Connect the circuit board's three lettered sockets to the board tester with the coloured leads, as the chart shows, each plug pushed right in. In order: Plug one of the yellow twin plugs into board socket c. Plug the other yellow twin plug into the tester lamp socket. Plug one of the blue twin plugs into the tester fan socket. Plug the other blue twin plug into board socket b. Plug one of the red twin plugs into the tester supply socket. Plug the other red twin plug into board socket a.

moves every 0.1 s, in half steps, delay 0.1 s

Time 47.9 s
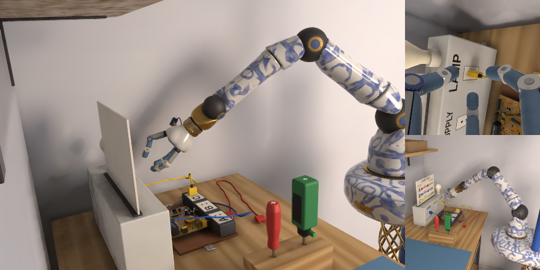C515 R458587508424565504565575490042t500471646i525515646m476514647e577507511

R532542567499530469500
R540554556498530467500
R545564544495528466500
R549570530493524467500
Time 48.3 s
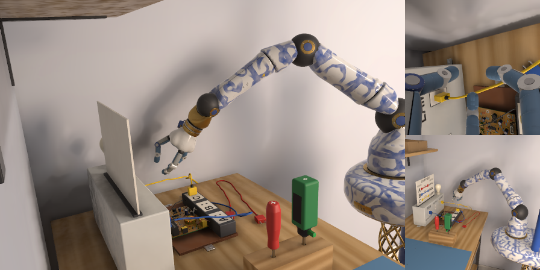C515 R467598520444581517576559473042t500471646i525515646m476514647e574512518

R540566519493518472500
R525554509494512481500
R514532504496506489500
R505512502
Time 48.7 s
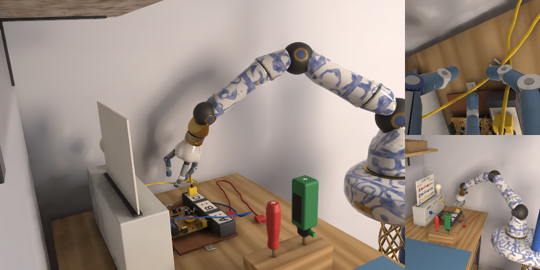C515 R473609523458589518581546464042t500471646i525515646m475514647e572516520

hold
hold
R492482502502498508500i501500500m499501500
R483468502504496516500
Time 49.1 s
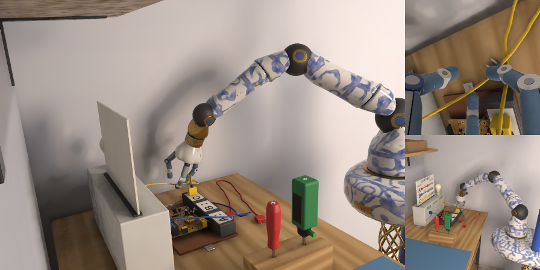C515 R473610523458589518581546464042t500471646i525515646m475514647e571517520

R469468506509488525500
R459478509511480533500m499500500
R463480511514468533500
R475478514519458531500
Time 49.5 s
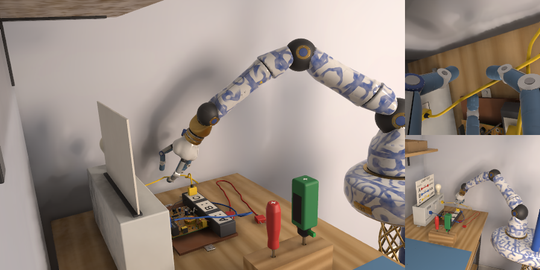C515 R465603525438576517573565479043t500471646i526515646m474515647e573513517

R494478515524450523500
R512480514527444515500
R530480518529442507500
R544486521531444499500e527472515
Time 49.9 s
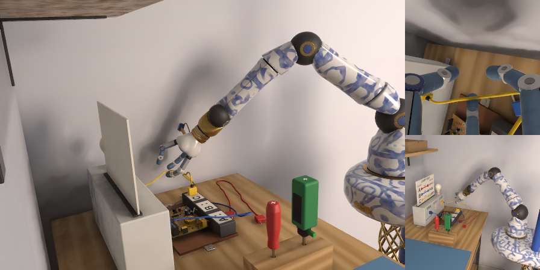C515 R467598527425566503565573520044t500471646i526515646m474515647e577508514

R554492523533450493500
R560496522530454488500
R560500517525460484500
R559506511523466480500
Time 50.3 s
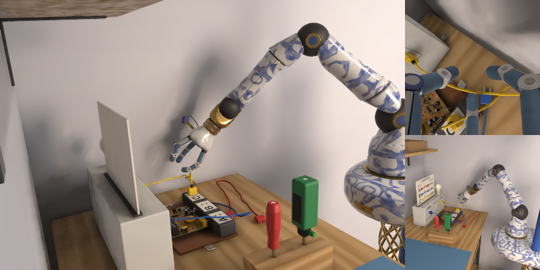C515 R479597532431572493557560556044t500471646i526515646m474515647e583502516

R546522488514476476500
R531538469506486474500
R512548468499494478500
R501546477498498488500
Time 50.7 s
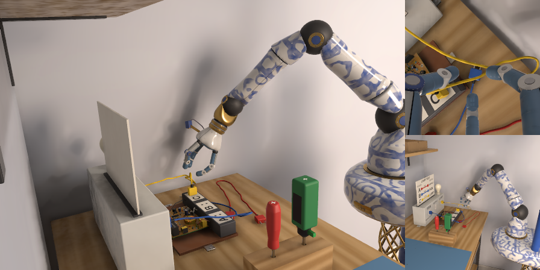C515 R486603528444582490557548567044t500471646i526515646m474515647e582502511

R497528490499500494500
R499510494
hold
hold
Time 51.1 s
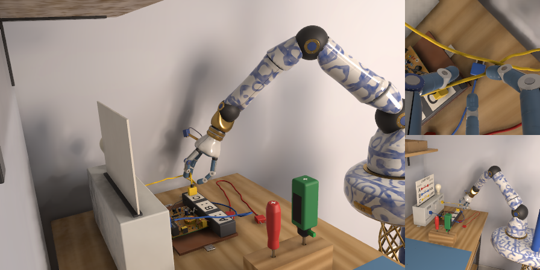C515 R486608526447584489559546566044t500471646i526515646m474515647e578505508

R504478511497496495500t500502500i498499500m503498499
R508458523496492489500t500507500i493496500m508496499
R504458520497484479500t500502500i497499499m503498499
R497472511501476472500t500509497i488493495m512493495
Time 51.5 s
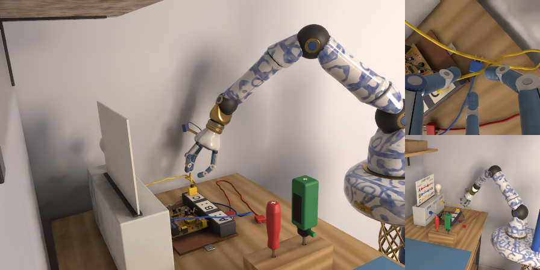C515 R488603529453587486559544568035t500475646i522513647m478513646e579504508

R490498510500478466500t500503500i497498500m502499500
R487520518499484464500m501499502
R487540518498490471500t500501502i500500503m499500503
R489548513497494481500t500502499i497499499m503499499
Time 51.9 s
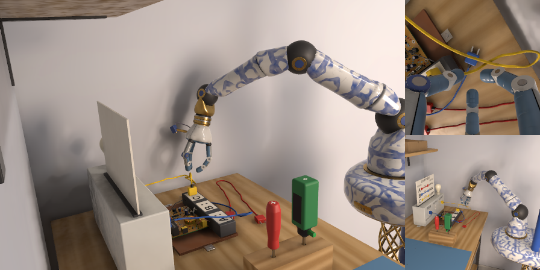C515 R486605532479596480558528576026t500479646i518510646m481510647e568519511

R494532506497496490500t500512495i485491492m515491492
R498512501t500502500i497498499m503499499
Rt500506499i492495497m508496497
Rt500495503i507504504m493504504
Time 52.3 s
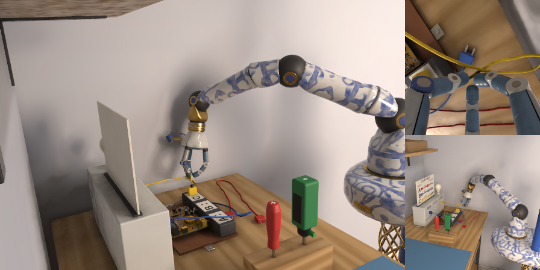C515 R486609533484596479558527577010t500485644i510506643m489506643e565525513

hold
R500496500501502502500
R510484501501506506500
R520470503504512511500
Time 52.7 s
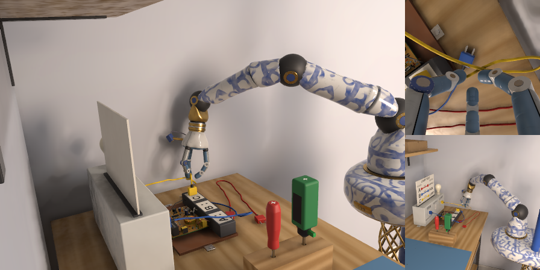C515 R486609533483596479558527576021t500481646i515509646m484509646e566524513

R522464502506520519500
R519464501509524525500
R516468500510526526500
R516470500510526526500
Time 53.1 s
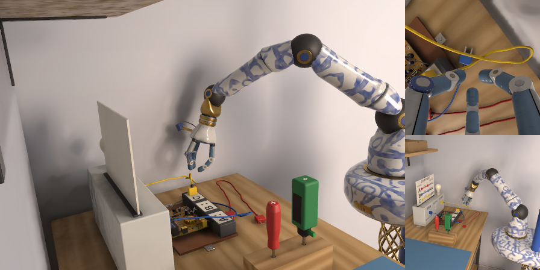C515 R489601533463592489565534568022t500481647i516509646m484509646e577507506

R515470498513526527500
R517470498513526527500
R520468496510528526500
R524468494507530526500
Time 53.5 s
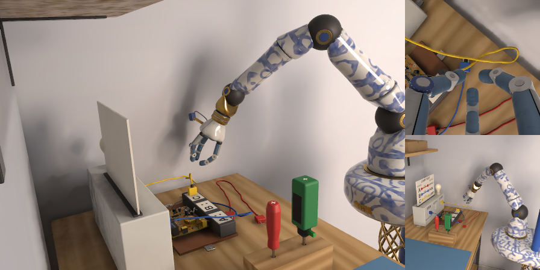C515 R492595533445583504570543557022t500481647i516509646m484509646e588496502

R528470489503530526500
R537480484498530522500
R544490480492532518500
R544502471484530516500
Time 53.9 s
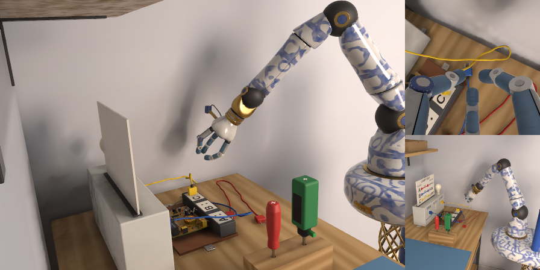C515 R500590530434573518573556540022t500481647i516509646m484509646e600489510

R534516463476526515500
R529536454472528515500
R525558450468534517500
R518572446465538519500
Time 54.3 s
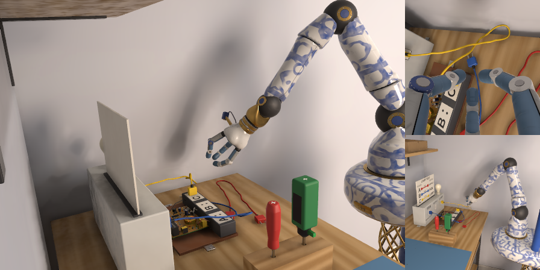C515 R506595523430569519572567517022t500481647i516509646m484509646e602489518

R508578452468538517500e432558542
R500574463475536516500e426568536
R496562477483528511500e435564522
R493548488490518508500
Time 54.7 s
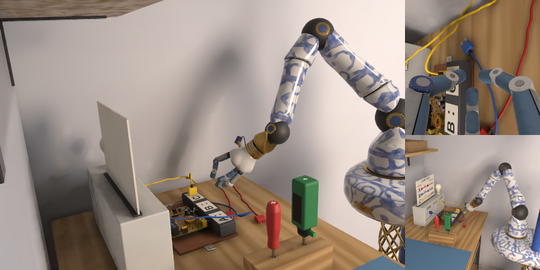C515 R507612514428565525562576481022t500481647i516509646m483509646e585503527

R494526494496510505500
hold
R500500500
hold
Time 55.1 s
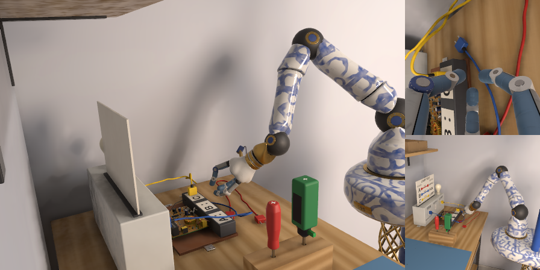C515 R506615513428564527560577477022t500481647i516509646m483509646e582507528

hold
hold
R483508507500496500500t500504500i497498500m503498500
R467518514499492498500t500506498i494497497m507496497
R458524519499490498500t500502500i499500500m501499500
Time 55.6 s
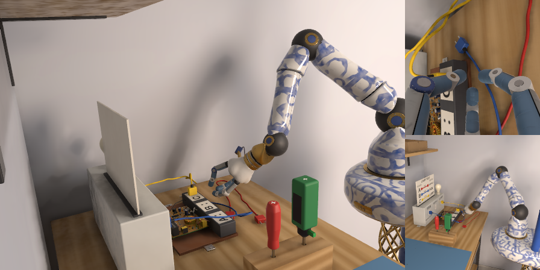C515 R503617514428564525561577479015t500484646i513508646m486508646e581509529

R461524517500490500500t500503499i497498499m503498499
R470522512t500508496i490494495m510494495
R481522506500496500500t500501500i500500501m501500500
R489520504t500504499i495497498m505497498
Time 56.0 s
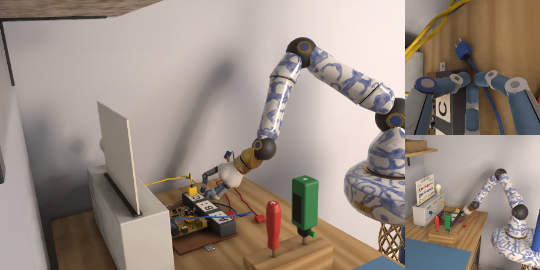C515 R496621517427565522562576481003t500490644i508504643m492504643e578513532

R492520502t500495503i505503504m495503504
hold
R498504501
hold
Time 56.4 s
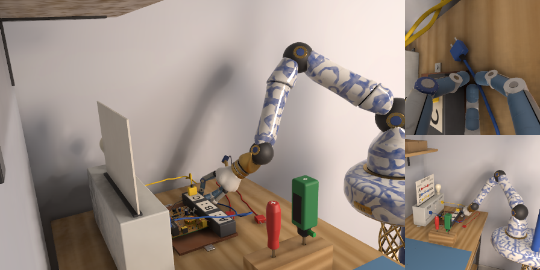C515 R495624517427565521562576482011t500485646i511506647m489506646e576517533

R500500500t500503500i498499500m502499500
Rt500505500i496498500m504498500
Rt500505500i495498500m505498500
R500500500t500505500i495498500m505498500
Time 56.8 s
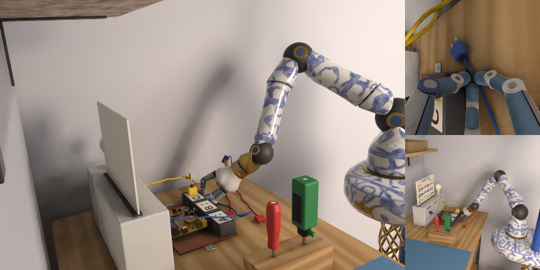C515 R495625517427565521562576482006t500489647i509505647m491505647e576517533

Rt500505500i495497500m505498500
Rt500505500i495497500m505497500
Rt500506500i493496499m506496499
R502500499t500507499i493496498m507496498
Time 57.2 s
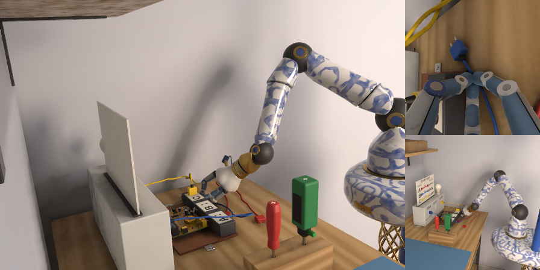C515 R495625517427565521562576482000t500492648i507504649m493504649e576517533

R502502499t500506497i492496496m508496496
Rt500515492i481490488m518490489
Rt500523485i471484477m528484478
R500502500t500529481i465480469m535480470
R501502502t500528481m534481470
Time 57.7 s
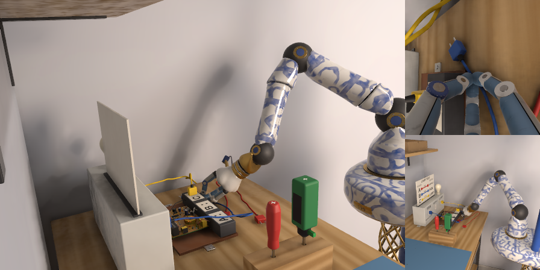C515 R495625517427565521562576482000t500494648i506503649m495503649e576517533

R508498507
R515494515m533481470
R521492521500496500500
R526492522500492500500
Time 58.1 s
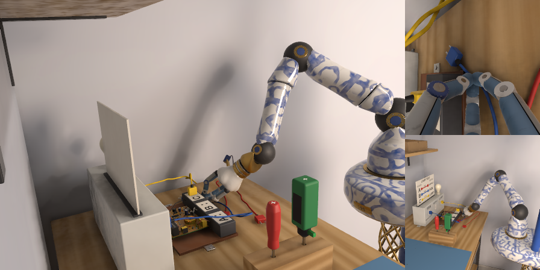C515 R497624519427565521562576482000t500494648i506503649m495503648e578515535

R532494526500486500500
R536494528500482500500
R538496532500480500500
R537496530500480500500
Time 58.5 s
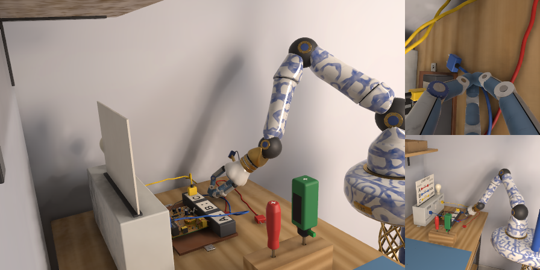C515 R503623523425565515563576488000t500494648i506503649m495503648e583513541

R535496526500480500500
R530496522500484500500
R519498514500490500500
hold
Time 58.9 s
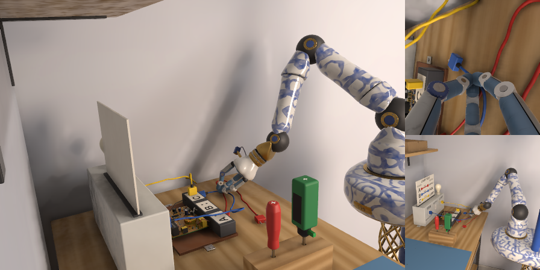C515 R511622529424565504565576497000t500494648i506503649m495503648e592511551

hold
hold
hold
hold
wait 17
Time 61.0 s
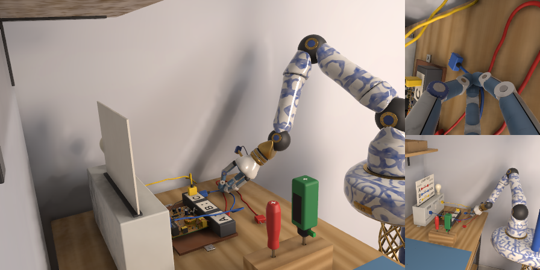C515 R512622529424565503565576498000t500494648i506503649m495503648e593512551

hold
hold
hold
hold
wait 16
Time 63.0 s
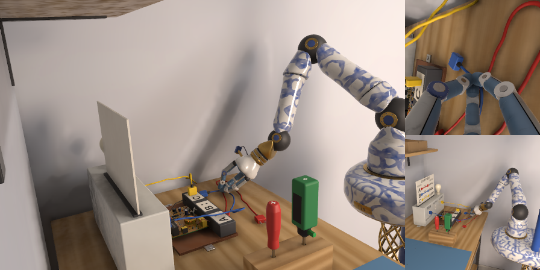C515 R512622529424565503565576498000t500494648i506503649m495503648e593512551

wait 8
R500502500t500526482i467482471m532481471
Rt500511491i482490485m517490485
Rt500489497i506504495m494503495
Rt500479499i517510497m480511498
R498496501t500483501i522514500m478513500
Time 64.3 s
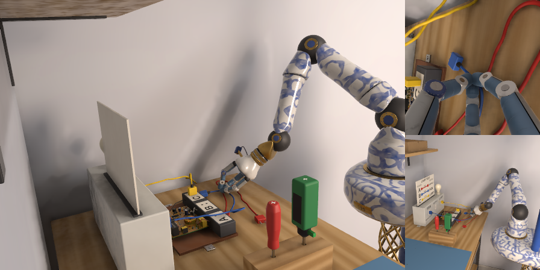C515 R512623529424565503565576498000t500492646i506503646m494503646e592512551

R498492501t500485501i517510502m484510502
R497486499i508505501m493504501
R497480499t500496500
R495476498498498501500
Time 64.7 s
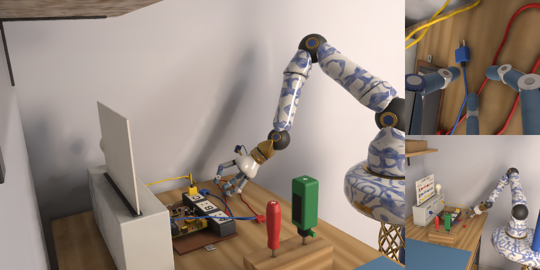C515 R511621529424565503565576498043t500471646i526515646m474515646e593511551

R492476498498496501500
R487478498499492503500
R485482497499488503500
R485486497499486503500
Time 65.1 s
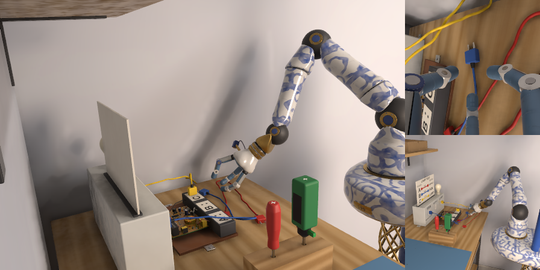C515 R509616529423564501564577499044t500470647i526515646m474515647e596508550

R485492497499486503500
R490494499499492503500
hold
hold
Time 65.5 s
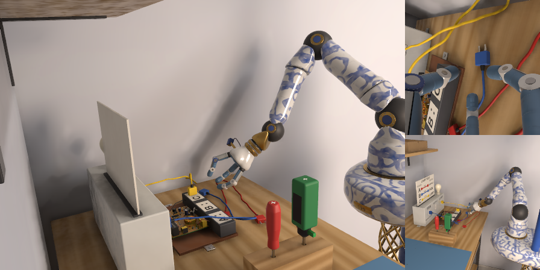C515 R507614528422563494563578504044t500470647i526515646m474515647e598509553

hold
R496504500500508500500
R493506499500518500500
R488508500500528500500
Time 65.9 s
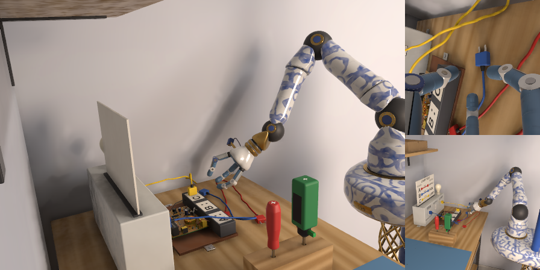C515 R506614528422562497562578502044t500470647i526515646m474515647e596509551

R487508501500534500500
R485510502500538500500
R485510502502538499500
R484510500502538499500
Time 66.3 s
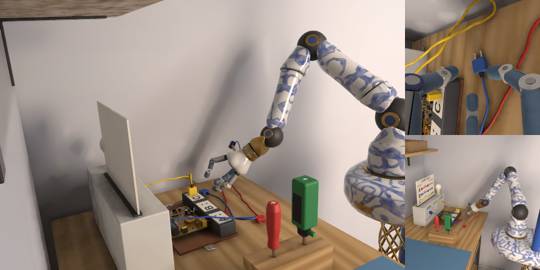C515 R503616529423562515561578486044t500470647i526515646m474515647e587509541

R484510500502538499500
R485510502502538499500
R485508502502538499500
R484510500502538499500
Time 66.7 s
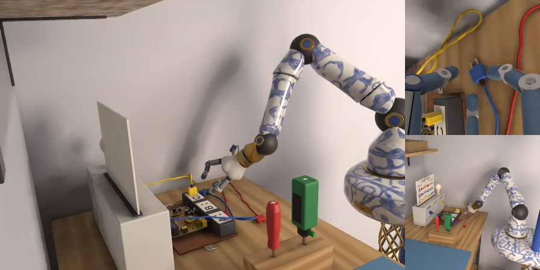C515 R500618530429562533556578473044t500470647i526515646m474515647e581511535

R486510499500536500500
R488512502500526500500
R490514503502518499500
R491520505
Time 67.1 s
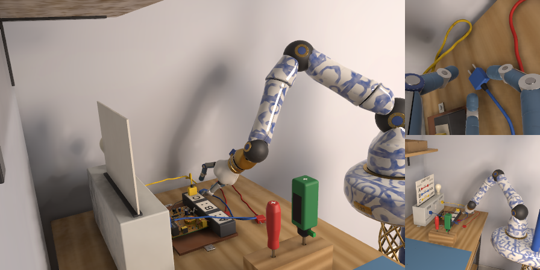C515 R497620531439562549548578460044t500470647i526515646m474515647e574516528

R493520504
R496512502
hold
Rt500505500i496500501m504500501
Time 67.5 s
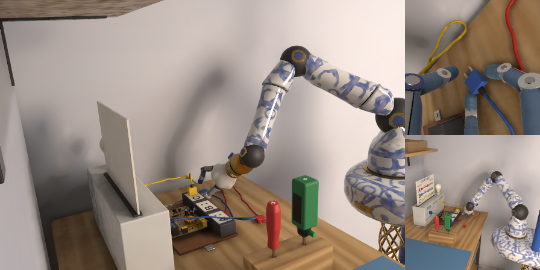C515 R496623531441562551547578459042t500470647i526512646m474512646e572519527

Rt500510500i491498501
Rt500505500i494500501m505500501
Rt500505500i495500500m505500500
Rt500501500m502502500
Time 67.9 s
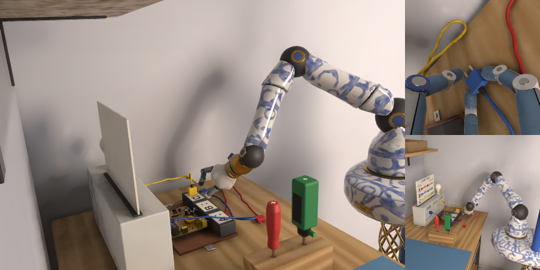C515 R496624531441562551547578459030t500477647i521510647m478510647e572519527

Rt500505498i493498497m507499497
Rt500509496i487495494m513496494
Rt500511495i484493492m516494493
Ri484493492m516494493
